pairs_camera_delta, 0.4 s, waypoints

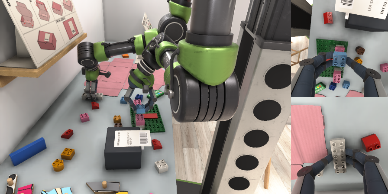R -248 -13 1015, -9 86 51, -3 51 -86, 27, tips 0 -23 145, 12 21 146, -12 21 146. L -18 37 793, -3 86 51, -99 3 -12, 25, tips 0 21 144, 12 -21 146, -12 -21 146. Base. Camera 1281, 3 -86 -50

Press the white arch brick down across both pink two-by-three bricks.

R: position x=+0 y=+0 z=+0 grip=-15 thumb thumb_x=+0 thumb_y=+7 thumb_z=-2 index index_x=+0 index_y=-6 index_z=-2 middle middle_x=+0 middle_y=-6 middle_z=-2 | L: position x=-2 y=+19 z=+10 rotation rx=-0.4 ry=+1.2 rz=-1.1 grip=-15 thumb thumb_x=+0 thumb_y=-26 thumb_z=-12 index index_x=+0 index_y=+23 index_z=-9 middle middle_x=+0 middle_y=+23 middle_z=-9
